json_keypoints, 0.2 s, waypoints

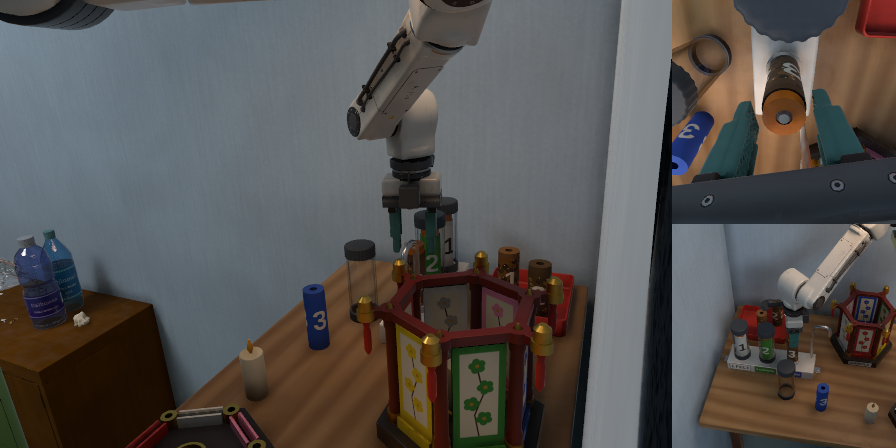R 575 423 164, 0 0 -100, 100 2 0, 48. Base. Camera 701 -395 490, -29 90 -32, 96 28 -9
{"arm": {"points": [575.5, 422.7, 283.6, 541.6, 421.9, 163.6, 609.3, 423.5, 163.6]}, "base": [0.0, 0.0, 0.000]}

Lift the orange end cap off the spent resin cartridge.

{"arm": {"points": [575.7, 422.8, 284.4, 561.9, 422.2, 164.4, 589.5, 422.8, 164.4]}}
